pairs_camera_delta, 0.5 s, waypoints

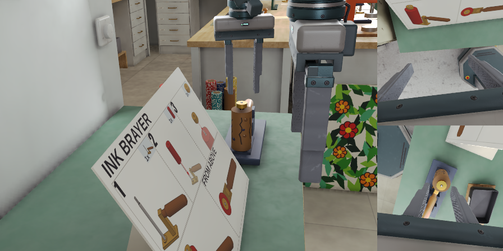R 129 -90 928, 5 91 40, -100 5 3, 49. L 153 26 518, 5 91 40, 17 -40 90, 128. Base. Camera 481, -4 -91 -40

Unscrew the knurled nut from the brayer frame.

R: position x=-2 y=+4 z=+0 rotation rx=+0.3 ry=+4.8 rz=+2.3 | L: position x=+0 y=+0 z=+0 rotation rx=+0.0 ry=+0.0 rz=+0.1 | base forward=+0 left=+0 turn_left=+0.0
